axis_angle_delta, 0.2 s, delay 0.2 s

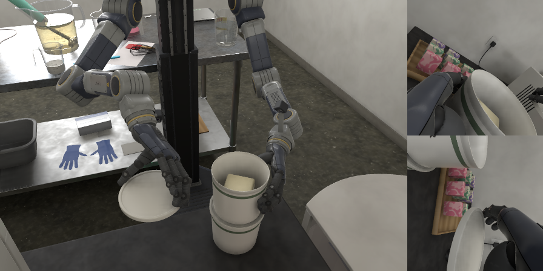R 723 -251 242, 55 -45 -70, 66 75 3, 96, tips 15 -26 115, 21 121 115, 4 118 117, -13 115 117, -28 111 98. L 706 -36 191, 15 -97 -21, -99 -16 0, 96, tips 15 35 107, 21 -113 120, 4 -114 121, -13 -115 117, -28 -112 97. Camera 1203 -289 750, -76 23 -61, 30 96 0

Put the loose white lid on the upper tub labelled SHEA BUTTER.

right position: -0.3 4.7 3.6; rotation: 0.05 0.04 1.00 3.1; thumb: 0.0 0.1 0.0; index: -0.1 -0.9 0.4; middle: 0.0 0.0 -0.1; little: 0.0 0.0 0.0
left position: 0.0 0.1 0.0; rotation: 0.38 -0.01 -0.92 0.1; thumb: 0.0 -1.3 0.8; index: 0.0 0.5 0.2; middle: 0.0 0.3 0.0; ring: 0.0 0.4 0.2; little: 0.0 0.3 0.3
